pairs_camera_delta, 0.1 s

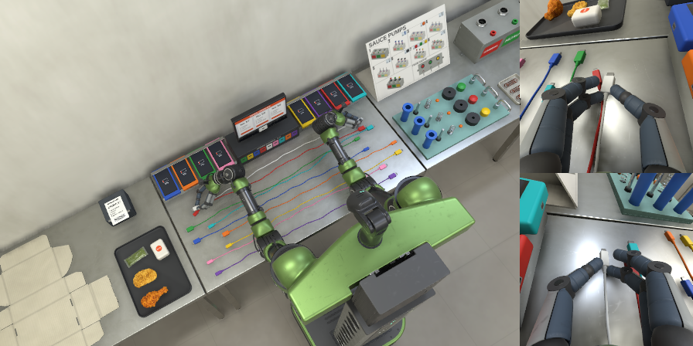R 450 -248 2107, 89 4 45, 32 64 -70, 9, tips 0 -14 146, 12 18 146, -12 7 142. L -267 140 1999, -54 80 26, -53 -56 64, 11, tips 0 14 146, 12 -18 147, -12 -10 144. Base. Camera 2608, -10 -43 -90

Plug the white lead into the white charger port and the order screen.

R: position x=-7 y=-7 z=-19 rotation rx=-0.2 ry=-0.6 rz=-1.4 grip=-9 thumb thumb_x=+0 thumb_y=+12 thumb_z=-5 index index_x=+0 index_y=+0 index_z=+0 middle middle_x=+0 middle_y=-27 middle_z=-20 | L: position x=+4 y=-15 z=-20 rotation rx=+0.1 ry=+0.7 rz=+1.3 grip=-11 thumb thumb_x=+0 thumb_y=-14 thumb_z=-5 index index_x=+0 index_y=+0 index_z=+0 middle middle_x=+0 middle_y=+29 middle_z=-19 | base forward=+0 left=+0 turn_left=+0.0
